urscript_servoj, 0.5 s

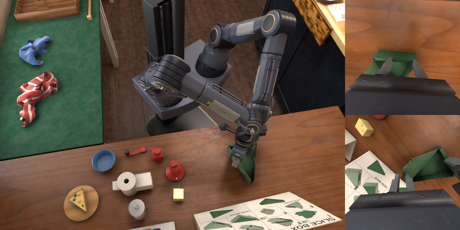R joints -12 38 8 92 -48 61 22, 530 -150 158, 18 -24 -95, -36 89 -29, 16. L joints -21 51 6 96 -36 40 23, 480 -7 62, 12 -8 -99, 51 86 0, 56. Torso joints 530. Base. Camera 669 -533 1116, -42 28 -86, 60 80 -3
servoj([-0.2057, 0.6668, 0.1477, 1.5971, -0.8401, 1.0681, 0.3831]) # right
rq_move(218) # right
servoj([-0.3646, 0.8844, 0.1133, 1.6732, -0.6349, 0.6896, 0.3996]) # left
rq_move(125) # left
set_torso([0.530])
set_base([0.000, 0.000, 0.0000])

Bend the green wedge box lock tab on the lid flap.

servoj([-0.1295, 0.6210, 0.1939, 1.5432, -0.6691, 1.0937, 0.3606]) # right
rq_move(238) # right
servoj([-0.3577, 0.9000, 0.1074, 1.6718, -0.6398, 0.6791, 0.3972]) # left
rq_move(124) # left
set_base([0.000, 0.000, -0.0001])
